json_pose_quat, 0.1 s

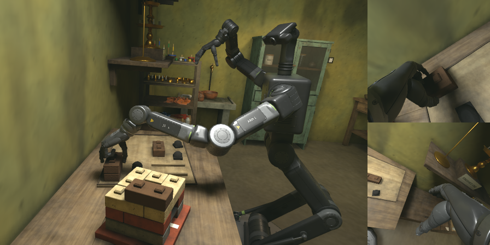R 406 -163 1240, 0 0 -100, 100 0 0, 96, tips 15 -12 123, 21 106 124, 4 106 125, -13 107 122, -28 104 102. L 658 448 876, 0 0 -100, -94 -34 0, 46, tips 15 -5 124, 15 -88 126, 6 -43 74, -10 -40 66, -22 -39 60. Base. Camera 233 1209 1324, 19 -93 -31, -97 -22 8
{"right": {"position": [0.406, -0.163, 1.240], "rotation": [0.000, 0.707, 0.707, -0.001], "gripper": 0.096, "thumb": [0.015, -0.012, 0.123], "index": [0.021, 0.106, 0.124], "middle": [0.004, 0.106, 0.125], "ring": [-0.013, 0.107, 0.122], "little": [-0.028, 0.104, 0.102]}, "left": {"position": [0.658, 0.448, 0.876], "rotation": [0.001, 0.817, -0.576, -0.002], "gripper": 0.046, "thumb": [0.015, -0.005, 0.124], "index": [0.015, -0.088, 0.126], "middle": [0.006, -0.043, 0.074], "ring": [-0.010, -0.040, 0.066], "little": [-0.022, -0.039, 0.060]}, "base": [0.000, 0.000, 0.000]}

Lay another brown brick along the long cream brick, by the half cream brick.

{"left": {"gripper": 0.044, "thumb": [0.015, -0.008, 0.124], "index": [0.015, -0.086, 0.125], "middle": [0.007, -0.043, 0.074], "little": [-0.021, -0.039, 0.059]}}
